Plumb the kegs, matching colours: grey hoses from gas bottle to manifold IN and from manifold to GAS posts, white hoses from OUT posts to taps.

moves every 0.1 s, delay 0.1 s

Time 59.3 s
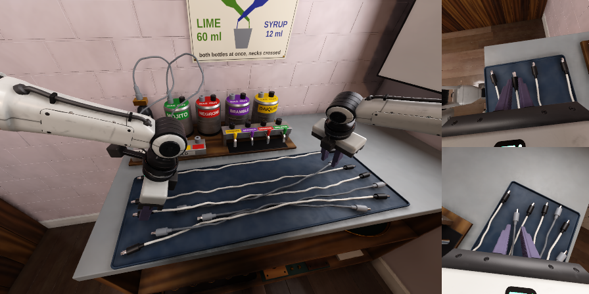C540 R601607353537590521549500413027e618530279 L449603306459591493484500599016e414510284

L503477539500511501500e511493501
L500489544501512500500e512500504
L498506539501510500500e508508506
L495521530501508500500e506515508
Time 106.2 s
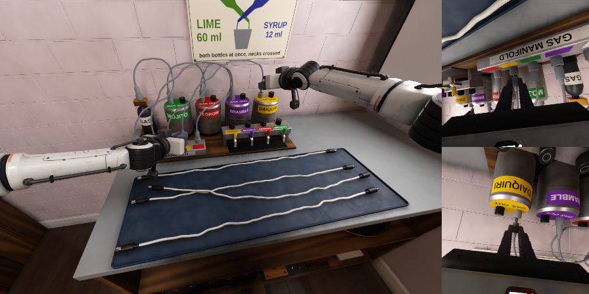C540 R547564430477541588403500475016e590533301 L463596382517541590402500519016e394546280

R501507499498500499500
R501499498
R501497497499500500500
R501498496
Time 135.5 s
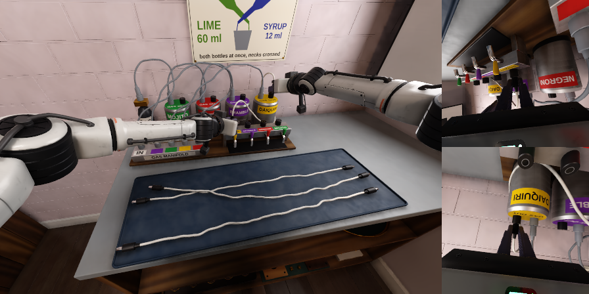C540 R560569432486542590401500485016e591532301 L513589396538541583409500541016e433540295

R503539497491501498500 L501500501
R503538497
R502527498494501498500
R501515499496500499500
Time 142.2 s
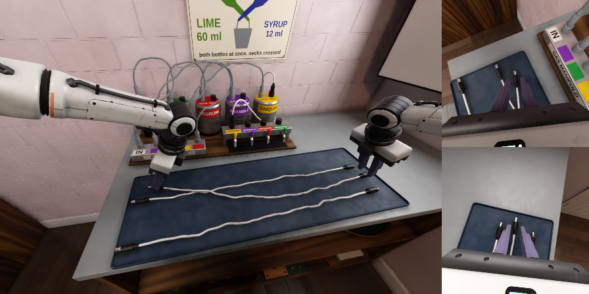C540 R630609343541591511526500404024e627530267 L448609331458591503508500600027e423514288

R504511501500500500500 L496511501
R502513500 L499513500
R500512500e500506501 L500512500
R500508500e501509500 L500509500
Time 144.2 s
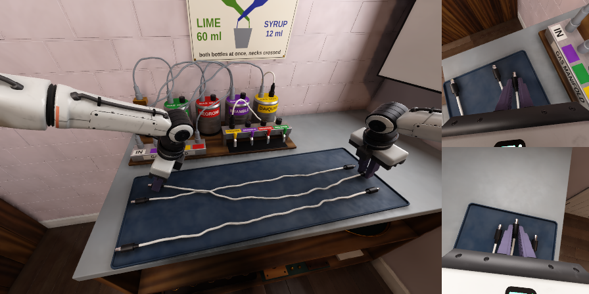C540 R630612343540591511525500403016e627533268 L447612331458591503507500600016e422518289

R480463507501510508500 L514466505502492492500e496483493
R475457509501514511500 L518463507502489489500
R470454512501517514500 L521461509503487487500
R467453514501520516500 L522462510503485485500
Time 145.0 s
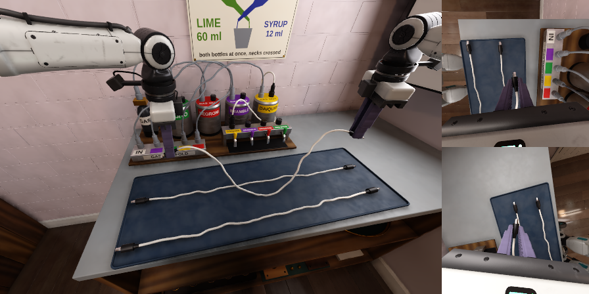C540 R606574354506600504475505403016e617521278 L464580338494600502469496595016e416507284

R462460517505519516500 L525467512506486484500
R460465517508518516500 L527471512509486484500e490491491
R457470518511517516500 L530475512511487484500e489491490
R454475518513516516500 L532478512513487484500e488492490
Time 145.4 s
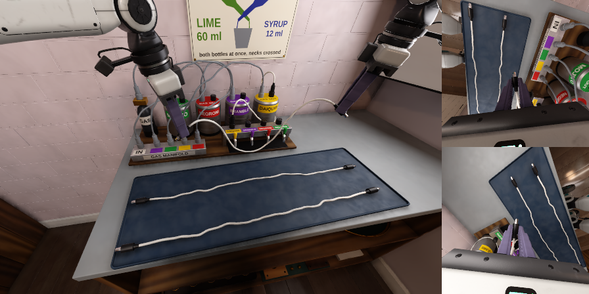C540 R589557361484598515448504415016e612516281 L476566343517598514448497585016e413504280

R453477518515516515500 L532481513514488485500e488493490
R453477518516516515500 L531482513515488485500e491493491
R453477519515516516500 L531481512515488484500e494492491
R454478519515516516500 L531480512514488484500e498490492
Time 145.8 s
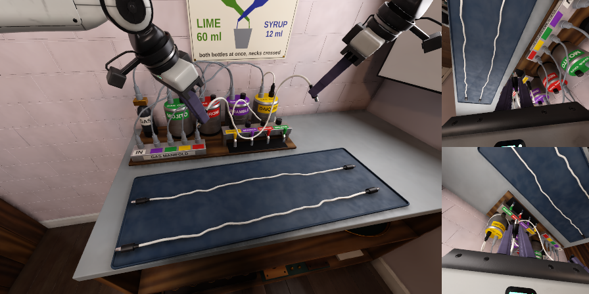C540 R565546371469584544425507434016e616516277 L492556349535584542430494571016e409499276

R455478520516516515500 L531480514514488484500e505487493
R457479522516515514500 L531482516515488485500
R461485528515513513500 L530485523515490486500
R465492535515511512500 L529489530514492487500
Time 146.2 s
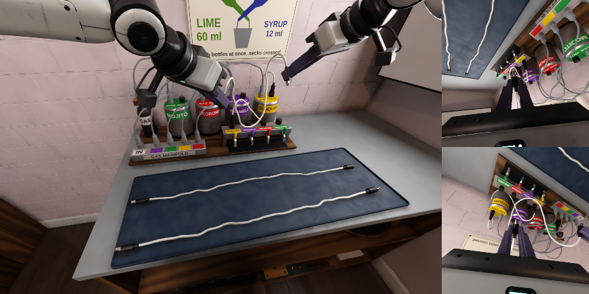C540 R549537379466566567412504452016e616516277 L504549355542566562419497558016e411495274

R470501543515509510500e484502517 L529496538513493489500
R475507548514506508500e480506521 L528503543512495491500
R480512549511504506500e476510524 L524511543510497493500
R483516548508503503500e472512525 L520518539508497495500
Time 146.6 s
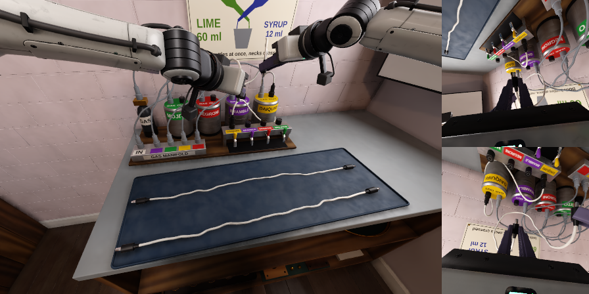C540 R536538398467546582407500463016e609517285 L516549372545547576414500551016e423497280

R485516544505502501500e469511524 L516525534505498497500
R487517541e466510522 L514530529
R489518537501501500500 L512533526
R491519532 L511534524
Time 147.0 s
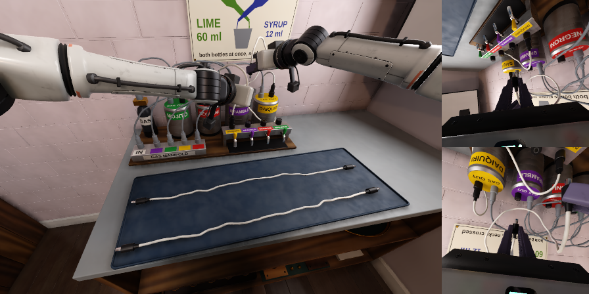C540 R529545416467540585407500464016e595521296 L524560385545541579413500550016e433511289

R494522524 L510532522
R497524516 L508531520e522527507
R499524508 L507528516e519524504
R500523503 L506524513e517522503
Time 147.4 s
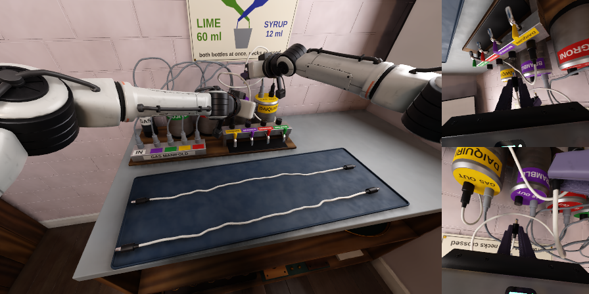C540 R526555425468540586406500465016e584528301 L529574394545541579413500550016e443524293

R501519500 L505519509e514516501
R501514499 L503514506
R501509499 L501509503
R500505500 L500504502
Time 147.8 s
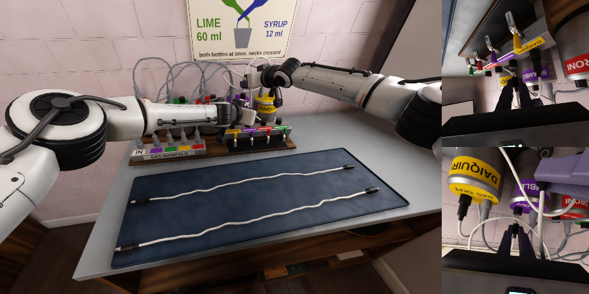C540 R526562426468540586406500465016e584531302 L531582398545541579413500549016e449531294

R500502500 L500502501
R500501500
hold
hold
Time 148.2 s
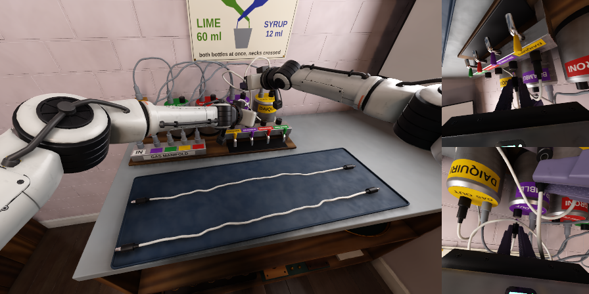C540 R526563426468540586406500465016e584532302 L531582398545541579413500549016e450533294

hold
L497498496
L495496492
L492492487
L489491481
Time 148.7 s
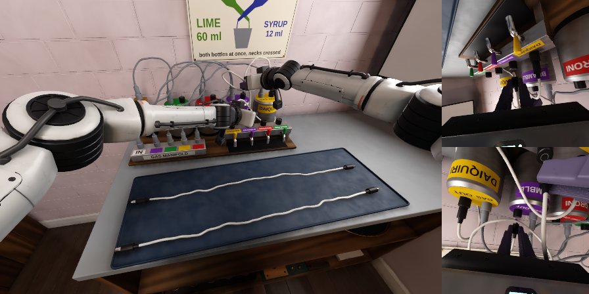C540 R526563426468540586406500465016e584532302 L530582396545541579413500549016e447532294

L486492477500500499500
L486494475e471492498
L486497475500500500500
L487499476
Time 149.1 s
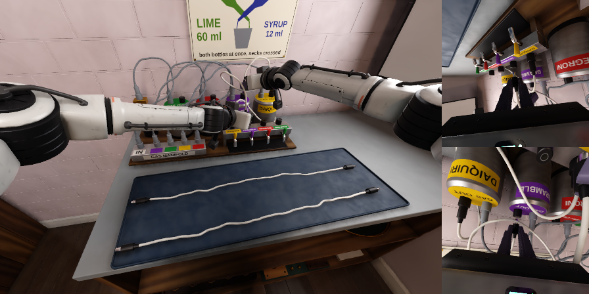C540 R526563426468540586406500465016e584532302 L523578385545541580413500549016e431527293

L491499482
L494498489
L497499495
L499500499
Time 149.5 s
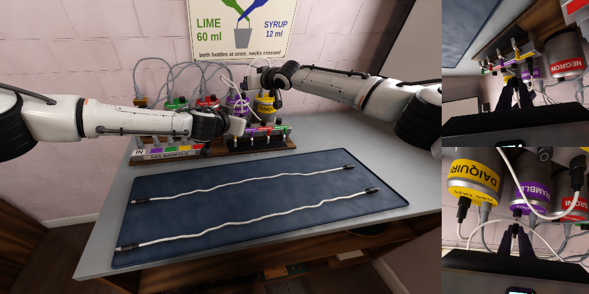C540 R526563426468540586406500465016e584532302 L519577379545541580413500549016e425527292

hold
hold
hold
hold
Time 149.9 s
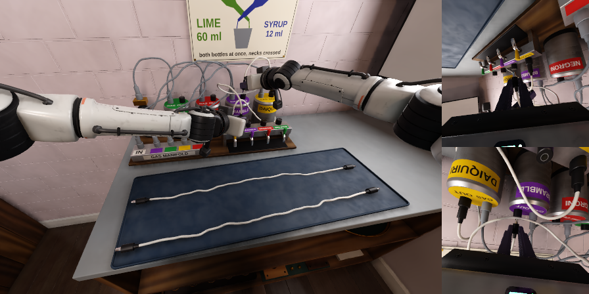C540 R526563426468540586406500465016e584532302 L519577379545541579413500549016e426527292

L500501500
L500502500
L500501500
hold
hold
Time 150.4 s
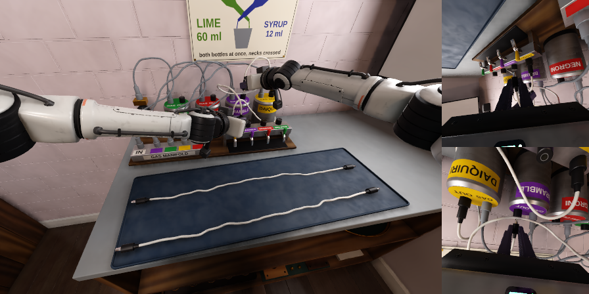C540 R526563426468540586406500465016e584532302 L520578378545541579413500549016e426527292

R500502501
R499503501
R499503499
R501502497
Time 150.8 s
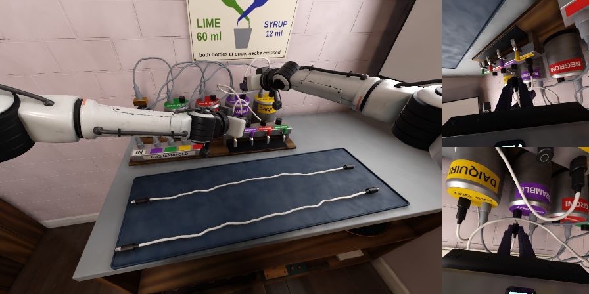C540 R526564426468540586406500465016e584532302 L520578378545541579413500549016e426527292

R502502493
R502501490
R502500491
R501500494e505495498
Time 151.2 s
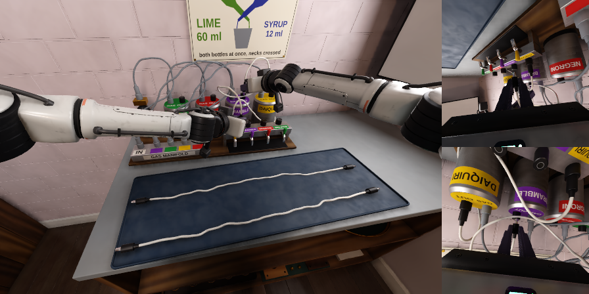C540 R527564423468540586406500465016e587532301 L519578378545541579413500549016e425527292

R500499501
R498499507
R497499510
R499499509500501500500
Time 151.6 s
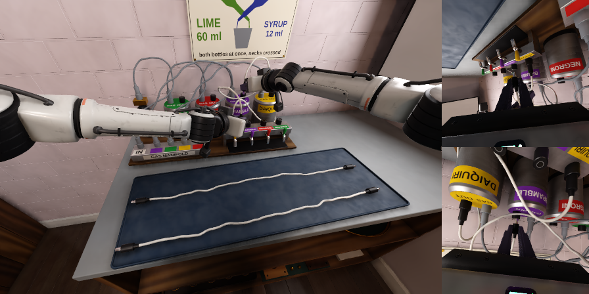C540 R526564424468540586406500465016e587531301 L519578379545541579413500549016e426527292

R499499505
hold
hold
hold
hold
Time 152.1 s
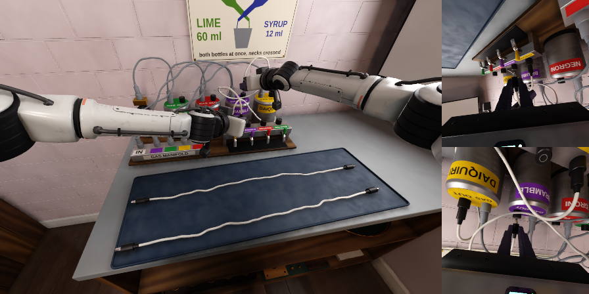C540 R526564426468540586406500466016e584531302 L520578378545541579413500549016e426527292

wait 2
R501502501
R501505501
R500507500499500500500
R500509499
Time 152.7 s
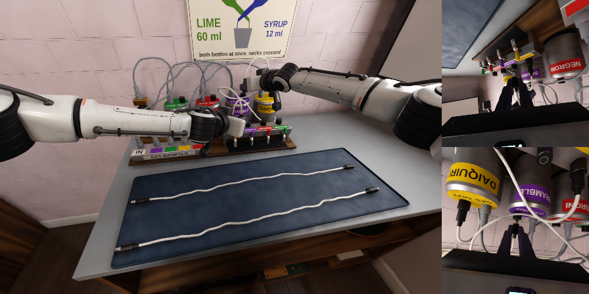C540 R526565426468540586406500466016e584532302 L519578379545541579413500549016e425527292

R500513500498500499500
R500512500
hold
hold
R500516499497500499500
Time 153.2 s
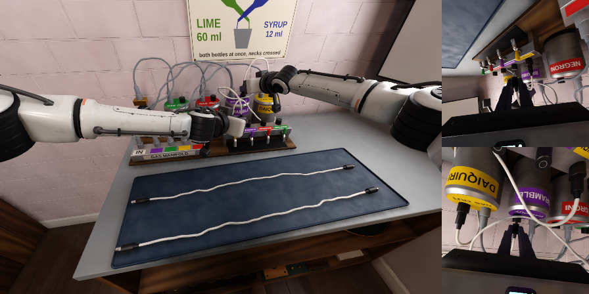C540 R526566426468541586406500466016e584533303 L519578379545541580413500549016e426527293

R500523499496500498500
R501529498494500497500
R501533498493500497500
R501535498
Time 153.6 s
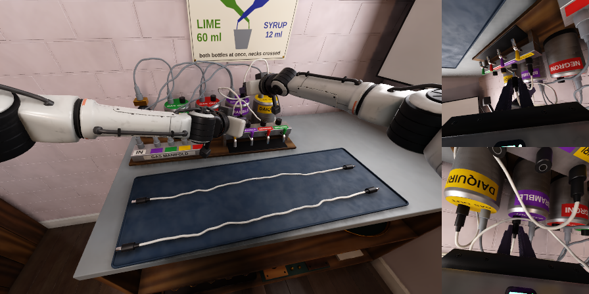C540 R526568427468541586406500465016e583534304 L519577379545541580413500549016e426527293

R501539497492500497500
R501540497
R501538498
R501528499493501497500
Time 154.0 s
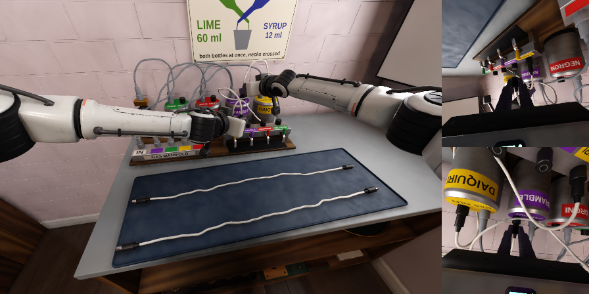C540 R526568427468540586406500465016e583535304 L520577379545540580413500549016e426527294

R500515499496501499500e500497500
R500506500498500500500
R499499501500500500500
R499497501
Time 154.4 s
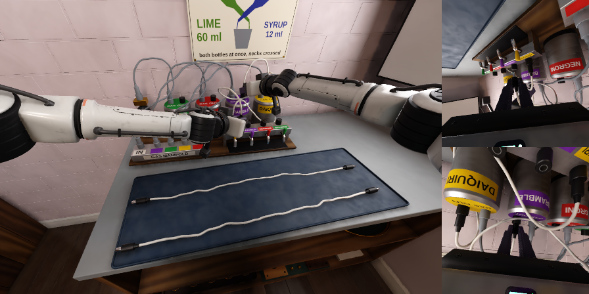C540 R526568426468540586406500465016e584534303 L520578379545541579413500549016e426527292

hold
hold
L503500505
L506501511
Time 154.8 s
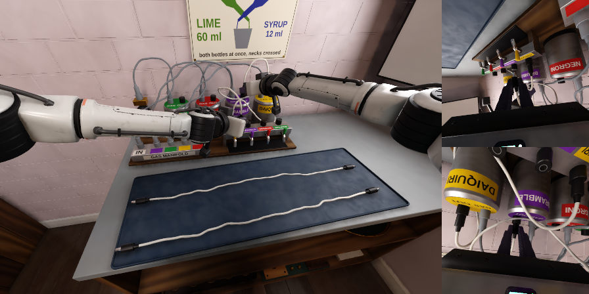C540 R526568426468540586406500465016e584534302 L520578379545541579413500549016e426527292

L511502519
L515503526e529503504
L516505530e535506504
L516506529e536508502
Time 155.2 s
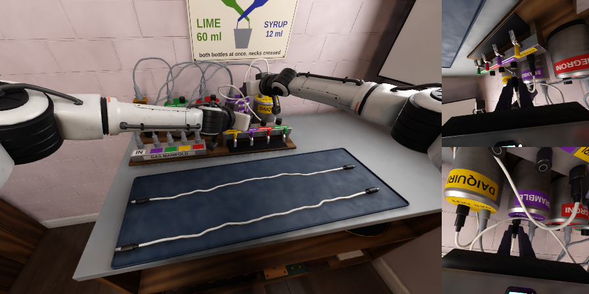C540 R526568426468540586406500465016e584533302 L526579390545541579413500549016e438529294

L513507523
L509508517
L505507510
L503505504
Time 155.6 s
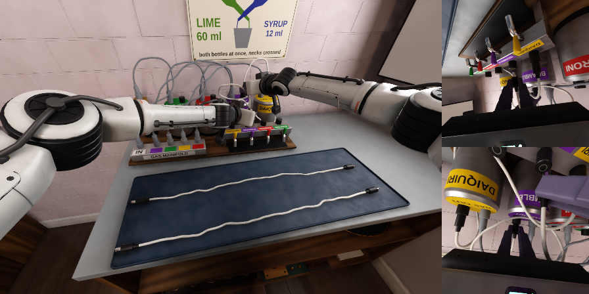C540 R526568426468540586406500465016e584533302 L530582398545541579413500549016e449532294

L500503501
L500502500
hold
hold
